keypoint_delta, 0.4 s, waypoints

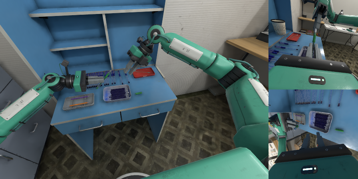R -29 328 467, -59 80 -15, 70 59 40, 24. L -167 358 439, 96 13 26, 26 0 -97, 8. Base. Camera 498, 0 70 72, 100 0 0

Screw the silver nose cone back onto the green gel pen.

R555546506533519478483490527 L513469504482566500486566486 B500500500
